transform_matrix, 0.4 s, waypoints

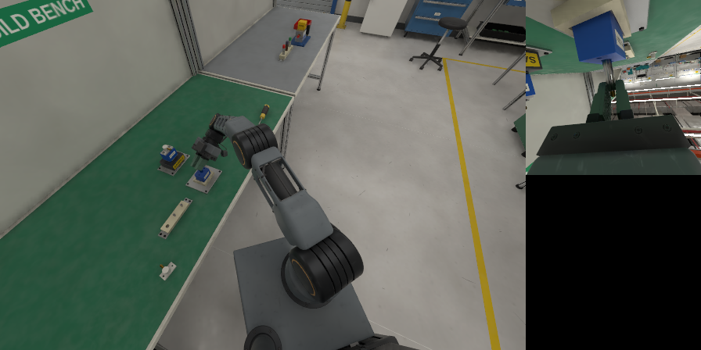R 545 279 103, -54 66 -52, -78 -63 0, 12. Base. Camera 9 148 737, 55 -15 -82, -26 -97 0
matrix: 0.324 -0.776 -0.541 0.545 -0.402 -0.631 0.663 0.279 -0.856 0.002 -0.517 0.103; gripper: 0.012
base: 0.000 0.000 0.000

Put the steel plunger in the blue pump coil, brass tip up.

matrix: 0.450 -0.777 -0.440 0.545 -0.562 -0.629 0.537 0.280 -0.694 0.006 -0.720 0.095; gripper: 0.009
